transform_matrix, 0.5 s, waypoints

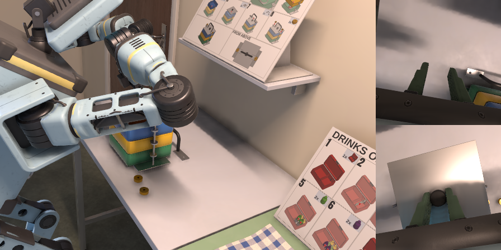R 413 -131 204, 38 0 -93, -2 -100 -1, 27. L 555 104 157, 20 1 -98, 3 -100 0, 36. Base. Camera -88 -1099 711, 51 72 -48, 84 -54 9
right matrix: 0.925 -0.018 0.379 0.413 -0.019 -1.000 -0.002 -0.131 0.379 -0.006 -0.926 0.204; gripper: 0.027
left matrix: 0.980 0.032 0.195 0.555 0.031 -0.999 0.009 0.104 0.196 -0.002 -0.981 0.157; gripper: 0.036
base: 0.000 0.000 0.000

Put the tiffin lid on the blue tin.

right matrix: 0.926 -0.017 0.377 0.410 -0.019 -1.000 0.002 -0.125 0.377 -0.009 -0.926 0.194; gripper: 0.000
left matrix: 0.980 0.032 0.196 0.555 0.031 -0.999 0.008 0.104 0.196 -0.002 -0.981 0.156
